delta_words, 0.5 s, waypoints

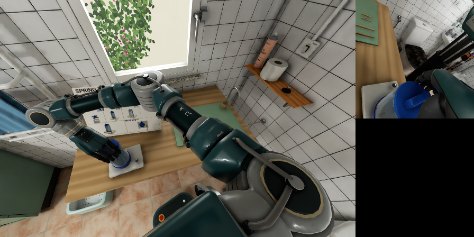R -292 477 199, 0 100 0, 90 0 -43, 83, tips 15 -2 124, 21 96 125, 4 95 125, -13 96 122, -27 95 107. Base. Head -31 53. Camera 657, 0 80 60, 100 0 0

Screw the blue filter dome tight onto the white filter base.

R away 1 cw 23 close 18t500517501i499489501m500494500r500494500l500497501 B500500500
